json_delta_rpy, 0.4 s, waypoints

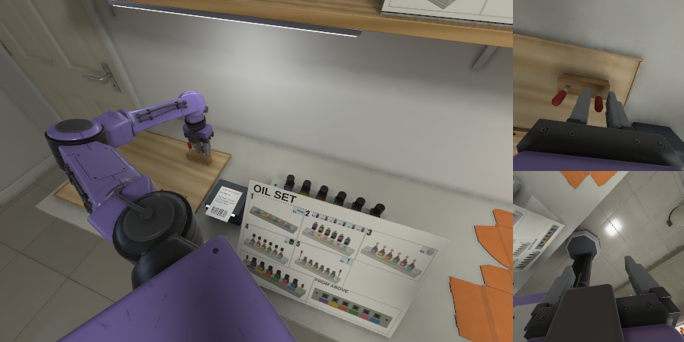R 310 -279 1242, 0 0 -100, 0 -100 0, 94. L 299 675 933, 0 0 -100, 53 -85 0, 30. Base. Head 53 50. Camera 96 62 1539, 39 51 -77, 80 -60 0

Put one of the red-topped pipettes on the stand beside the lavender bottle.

{"right": {"position": {"x": 0.1, "y": 0.1, "z": -0.1}}, "left": {"position": {"x": 0.2, "y": -0.1, "z": -0.1}, "grip": 0.08}, "head": {"pan": -0.1, "tilt": 0.0}}
